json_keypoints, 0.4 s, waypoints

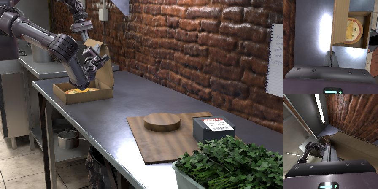R 521 -76 273, 51 73 45, 66 0 -75, 2. L 549 163 263, 17 -28 -95, -99 -1 -17, 2. Base. Camera -115 -1749 519, 45 85 -27, 88 -47 -1
{"right": {"points": [459.6, -163.4, 219.1, 514.0, -75.8, 281.5, 528.5, -75.7, 264.8]}, "left": {"points": [528.7, 196.0, 376.7, 538.0, 162.8, 261.3, 559.8, 163.0, 265.1]}, "base": [0.0, 0.0, 0.000]}

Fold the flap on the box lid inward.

{"right": {"points": [431.6, -162.5, 300.6, 514.2, -74.4, 319.3, 511.5, -74.2, 272.9]}, "left": {"points": [527.3, 195.5, 377.1, 536.2, 161.9, 261.6, 559.4, 162.2, 265.7]}, "base": [0.1, -0.3, 0.000]}
